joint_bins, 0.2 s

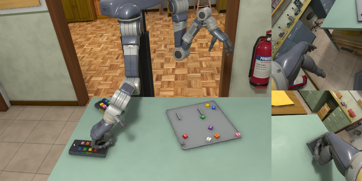R joints 58 32 -6 77 -30 -91 59, 286 -661 24, 0 0 -100, -47 -88 0, 3, tips 17 34 106, 19 59 109, 6 45 63, -10 42 56, -22 41 51. L joints -23 12 26 138 -3 -111 -6, 371 200 138, 0 0 -100, -100 0 0, 96, tips 15 12 123, 21 -106 124, 4 -106 125, -13 -107 122, -28 -104 102. Torso joints 558. Base. Camera 940 -1014 775, -62 56 -55, 72 68 -12

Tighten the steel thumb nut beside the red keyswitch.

134 122 127 140 139 138 101 13 127 122 130 127 134 130 128 128 128 128 128 128 128 128 128 128 128 128 128 128 128 128 255 128 128 128 128 128 128 128 128 128 128 128 128 128 128 128 128 128 128 128
